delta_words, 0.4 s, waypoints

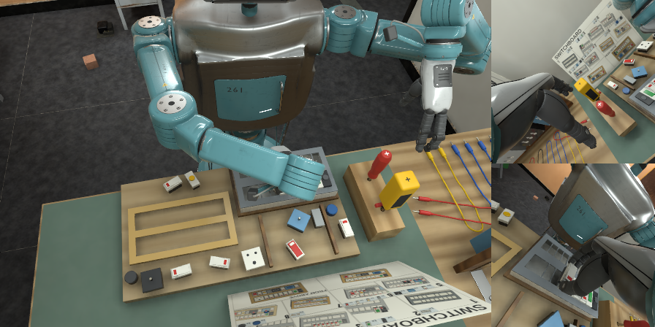R 73 727 397, 0 100 0, -10 0 100, 40, tips 15 19 124, 21 73 126, 4 74 125. L 348 575 445, 0 100 0, -9 0 100, 96, tips 15 12 123, 21 -106 124, 4 -106 125. Camera 854, 0 86 52, 100 0 0

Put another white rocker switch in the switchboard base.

R left 4 down 18 away 5 ccw 6 close 15t502521495i499486497m500494499 L left 1
